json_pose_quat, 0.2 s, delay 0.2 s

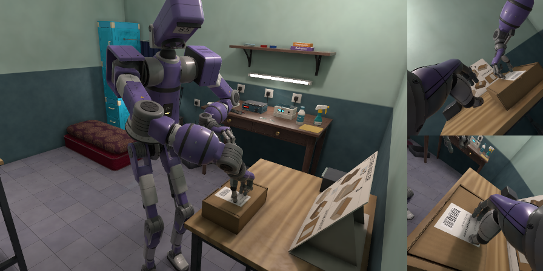R 526 12 884, 1 0 -100, -20 98 0, 44, tips 9 17 124, 24 77 125, 5 76 125, -10 40 66. L 315 150 950, 70 -6 -71, -71 6 -71, 40, tips 15 -19 124, 23 -74 125, 7 -74 125, -10 -40 66. Base. Camera 1042 -592 1429, -72 59 -38, 62 78 5
{"right": {"position": [0.526, 0.012, 0.884], "rotation": [0.005, -0.098, 0.995, 0.001], "gripper": 0.044, "thumb": [0.009, 0.017, 0.124], "index": [0.024, 0.077, 0.125], "middle": [0.005, 0.076, 0.125], "ring": [-0.010, 0.040, 0.066]}, "left": {"position": [0.315, 0.150, 0.950], "rotation": [0.259, -0.627, 0.679, -0.281], "gripper": 0.040, "thumb": [0.015, -0.019, 0.124], "index": [0.023, -0.074, 0.125], "middle": [0.007, -0.074, 0.125], "ring": [-0.010, -0.040, 0.066]}, "base": [0.000, 0.000, 0.000]}

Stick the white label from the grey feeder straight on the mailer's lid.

{"right": {"position": [0.475, -0.003, 0.877], "rotation": [-0.001, -0.099, 0.995, 0.004], "thumb": [0.016, 0.018, 0.124], "middle": [0.006, 0.078, 0.125]}, "left": {"rotation": [0.259, -0.627, 0.678, -0.282]}}
